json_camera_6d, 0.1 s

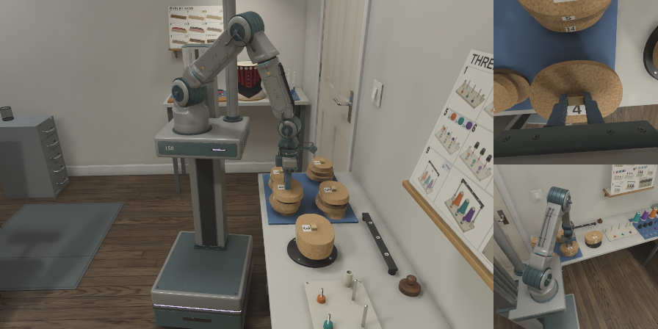R 150 72 1346, 1 91 42, 1 42 -91, 27. Base. Camera 740, -2 -91 -42
{"arm": {"position": [0.150, 0.072, 1.346], "rotation": [1.000, -0.016, 0.008, 0.013, 0.425, -0.905], "gripper": 0.027}, "base": [0.000, 0.000, 0.000]}

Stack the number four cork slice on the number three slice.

{"arm": {"position": [0.152, 0.048, 1.325], "rotation": [1.000, -0.016, 0.007, 0.013, 0.425, -0.905], "gripper": 0.017}, "base": [0.000, 0.000, 0.000]}
